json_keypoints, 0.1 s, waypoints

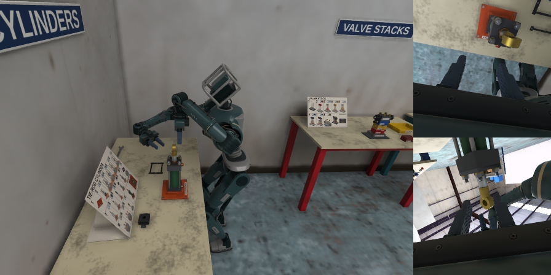R 442 177 257, -66 74 -16, -75 -66 0, 37. L 328 336 390, 1 0 -100, -6 -100 0, 53. Base. Camera 358 1361 967, -14 -86 -48, -99 13 5
{"right": {"points": [521.0, 88.5, 276.3, 463.5, 195.8, 256.8, 421.1, 158.1, 256.9]}, "left": {"points": [327.3, 336.4, 510.3, 326.0, 299.7, 390.4, 330.6, 372.8, 390.3]}, "base": [0.0, 0.0, 0.000]}

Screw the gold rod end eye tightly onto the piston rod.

{"done": true}
